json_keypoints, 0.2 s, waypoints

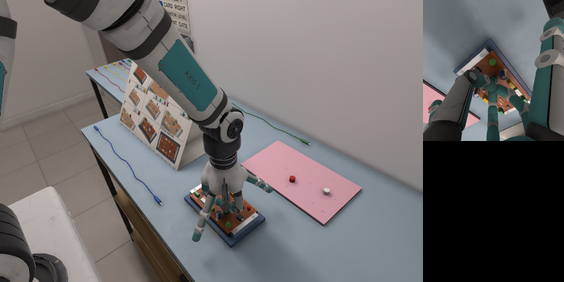R 470 22 860, 0 0 -100, 7 100 0, 0, tips 0 -6 133, 111 -36 131, 7 6 134, -6 5 135, -111 -36 131. Base. Camera 195 -317 1403, 47 64 -61, 77 -63 -7
{"arm": {"points": [470.6, 22.5, 979.9, 469.8, 12.2, 860.0, 471.1, 32.1, 859.9], "thumb": [0.0, -6.0, 132.9], "index": [110.6, -35.9, 131.3], "middle": [6.6, 5.7, 133.7], "ring": [-5.6, 5.1, 135.1], "little": [-110.5, -35.9, 131.0]}, "base": [0.0, 0.0, 0.000]}

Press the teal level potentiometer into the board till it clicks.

{"arm": {"points": [470.4, 22.4, 973.6, 469.6, 12.2, 853.6, 470.9, 32.1, 853.6], "thumb": [0.0, -3.0, 130.6], "index": [106.6, -35.0, 134.3], "middle": [2.7, 3.4, 130.5], "ring": [-1.3, 1.9, 132.0], "little": [-105.0, -34.0, 136.0]}}
